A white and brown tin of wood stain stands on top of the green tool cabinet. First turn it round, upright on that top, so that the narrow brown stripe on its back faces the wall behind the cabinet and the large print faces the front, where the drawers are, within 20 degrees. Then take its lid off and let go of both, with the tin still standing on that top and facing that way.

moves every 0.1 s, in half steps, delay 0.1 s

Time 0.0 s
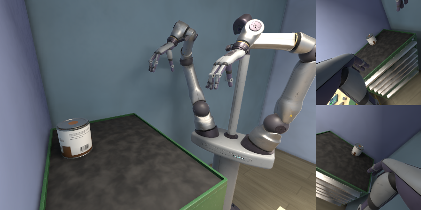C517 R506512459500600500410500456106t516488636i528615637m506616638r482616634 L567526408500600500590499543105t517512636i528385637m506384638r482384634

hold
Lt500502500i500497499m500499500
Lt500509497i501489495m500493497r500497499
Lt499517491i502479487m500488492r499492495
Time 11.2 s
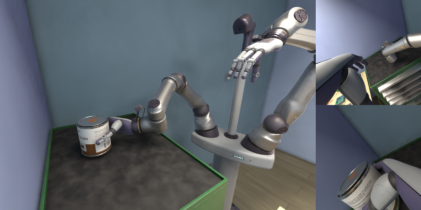C517 R442569372426522436434500576102t514489635i528608638m506606639r483607634 L576515381479598501584517552105t517520632i529377632m506376633r482376629

R589498494500470500500
R586498495500468500500
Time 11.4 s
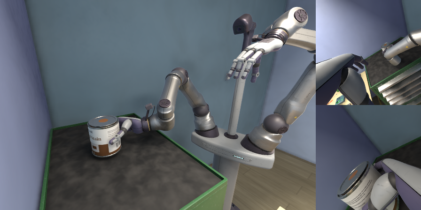C517 R452568371434523428426500568102t515489635i528608638m506606639r483607634 L576515381479598501584517552105t517520632i529377632m505376633r482376629

R585496496500464500500t506526504r500492501
R583496496501464498500
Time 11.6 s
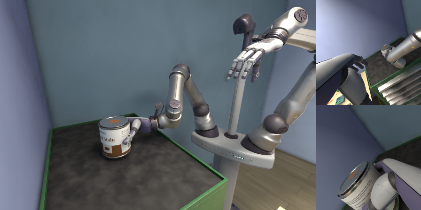C517 R461569371443522421419499558102t515489635i528608638m505606639r483607634 L576515381479598501584517552105t517520632i529377632m505376633r482376629

R581498495501464498500
R573496495500462500500
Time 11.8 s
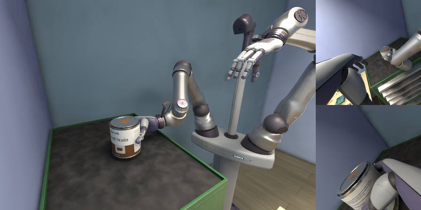C517 R471569370455523414411500546102t516489635i528608638m505606639r483607634 L576515381479598501584517552105t517520632i529377632m506376633r482376629

R567496496500462500500
R563496496500462500500
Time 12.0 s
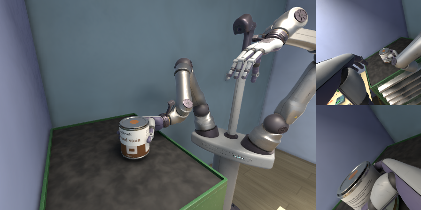C517 R479568369468523408406500533102t516489635i528608638m506606639r483607634 L576515381479598501584517552105t517520632i529377632m505376633r482376629

R556498495500462500500
R548498498500462500500
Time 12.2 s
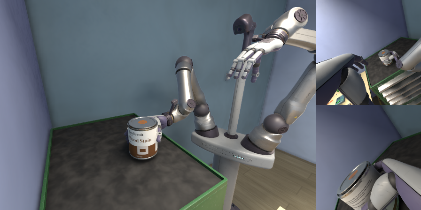C517 R487568368482522404402500519102t516489635i528608638m505606639r483607634 L576515381479598501584517552105t517520632i529377632m505376633r482376629

R542496497500462500500
R535496498500462500500
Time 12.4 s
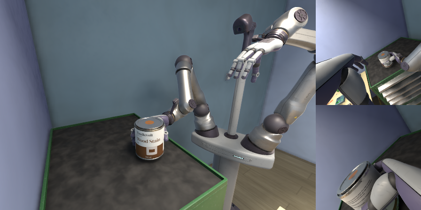C517 R493569368495523403400500505102t516489635i528608638m505606639r483607634 L576515381479598501584517552105t517520632i529377632m505376633r482376629

R529496497500462500500
R521496498500462500500
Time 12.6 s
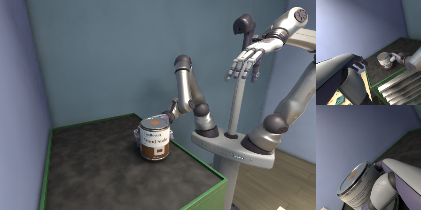C517 R497569367509522403400500490102t516489635i528608638m506606639r483606634 L576515381479598501584517552105t517520632i529377632m505376633r482376629

R516496499500464500500
R509498500500464500500t505525504i498479503m499496500r500492501
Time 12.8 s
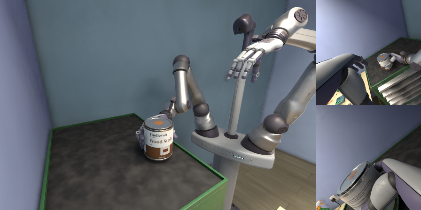C517 R500568367523522405403500476102t516488635i528608638m505606639r483606634 L576515381479598501584517552105t517520632i529377632m506376633r482376629

R504498497500466500500
R500502500500476500500
